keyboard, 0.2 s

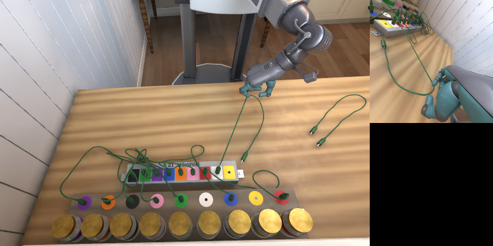R 209 540 462, 0 100 0, -100 0 -1, 9, tips 18 29 104, 18 71 107, 6 36 86, -9 31 78, -18 32 70. Base. Camera 582, -4 83 56, 100 5 0

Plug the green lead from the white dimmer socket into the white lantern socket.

> x9 index 1 -3 -1
